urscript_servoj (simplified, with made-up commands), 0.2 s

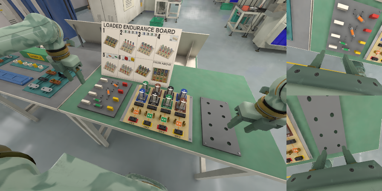R joints 80 62 -76 119 120 -114 94, 418 -284 103, 0 0 -100, 0 -100 0, 49. L joints 110 80 -99 108 131 -114 66, 415 435 164, 0 0 -100, 1 -100 0, 58. Torso joints 323. Base. Head 17 50. Camera 146 23 495, 62 19 -76, 29 -96 0
right: servoj([1.4049, 1.0886, -1.3213, 2.0832, 2.0966, -1.9898, 1.6344])
right: rq_move(141)
left: servoj([1.9236, 1.3997, -1.7240, 1.8896, 2.2822, -1.9881, 1.1525])
left: rq_move(121)
set_torso([0.323])
set_base([0.000, 0.000, 0.0000])
set_head([0.2970, 0.8673])

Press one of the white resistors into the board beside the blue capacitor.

set_head([0.2984, 0.8673])
